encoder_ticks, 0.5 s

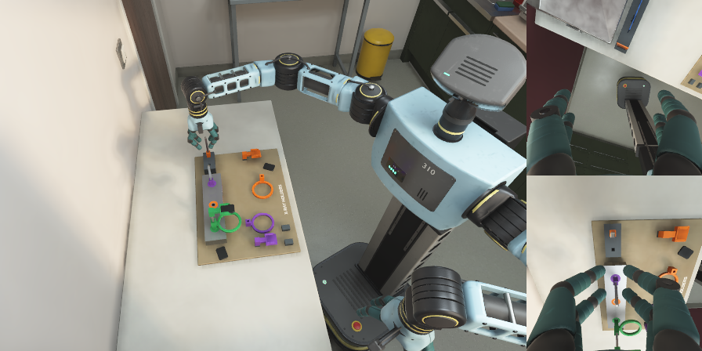R joints 85 73 -84 66 -91 91 17, 476 -550 181, -1 2 -100, -92 40 2, 23, tips 19 -19 131, 19 20 131, -19 19 131, -19 -19 131. L joints 134 56 -114 102 -64 98 -47, 442 264 356, 0 0 -100, 0 -100 0, 112, tips 19 66 131, 19 -66 131, -19 -66 131, -19 66 131. Torso joints 779. Base. Camera 741 283 1066, -32 -53 -78, -86 52 0
3020,2877,1087,2802,1014,3085,2239,23,19,-19,131,19,20,131,-19,19,131,-19,-19,131,3578,2688,746,3212,1318,3168,1511,112,19,66,131,19,-66,131,-19,-66,131,-19,66,131,779,0,0,2048

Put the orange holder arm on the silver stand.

2994,2901,1086,2754,1013,3049,2173,22,19,-19,131,19,20,131,-19,19,131,-19,-19,131,3578,2688,746,3211,1318,3168,1511,112,19,66,131,19,-66,131,-19,-66,131,-19,66,131,779,0,0,2048
